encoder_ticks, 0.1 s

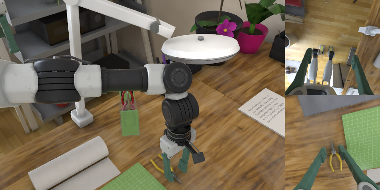R joints -42 135 43 27 -76 36 167, 620 -745 34, -1 -4 -100, -100 5 1, 39. L joints 167 -8 -87 94 -84 38 -165, 427 -79 273, 0 0 -100, 0 -100 0, 124. Torso joints 260. Camera 198 -1085 783, 50 58 -64, 76 -65 -1
1566,3580,2533,2360,1184,2459,3951,39,3945,1962,1055,3115,1097,2483,165,124,260

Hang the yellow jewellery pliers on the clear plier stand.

1569,3562,2565,2390,1189,2419,3956,30,3945,1962,1054,3115,1097,2483,165,124,260
